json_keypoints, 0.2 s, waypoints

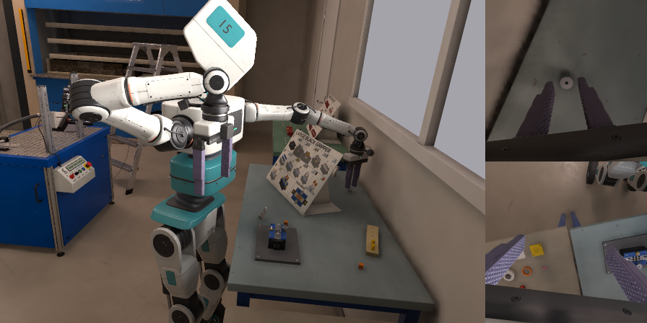R 283 -370 326, 0 0 -100, 0 100 0, 128. L 557 538 39, 0 0 -100, -54 -84 0, 38. Base. Camera 683 -1097 678, -38 86 -33, 91 42 6
{"right": {"points": [283.4, -369.8, 446.2, 283.5, -443.8, 326.2, 283.4, -295.8, 326.2]}, "left": {"points": [556.7, 538.5, 159.1, 541.2, 514.1, 39.1, 572.3, 562.6, 39.1]}, "base": [0.0, 0.0, 0.000]}

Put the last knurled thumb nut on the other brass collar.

{"right": {"points": [284.0, -369.6, 445.8, 284.2, -443.7, 325.8, 284.1, -295.7, 325.8]}, "left": {"points": [557.0, 538.3, 160.0, 541.6, 514.0, 40.0, 572.7, 562.5, 40.0]}}
